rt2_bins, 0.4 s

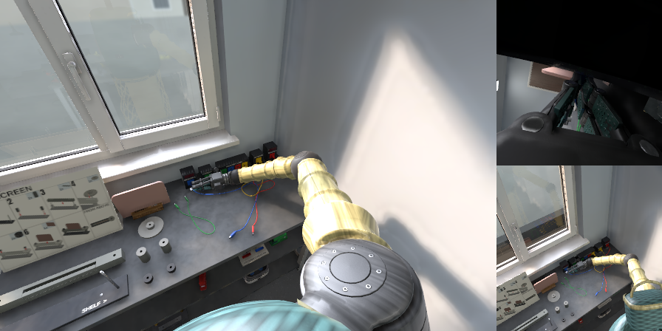R 846 -390 43, 45 89 -1, -2 0 -100, 7. Camera 111 -60 845, 54 -53 -66, -70 -72 0

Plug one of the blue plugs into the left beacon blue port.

0 127 124 129 127 126 127 216
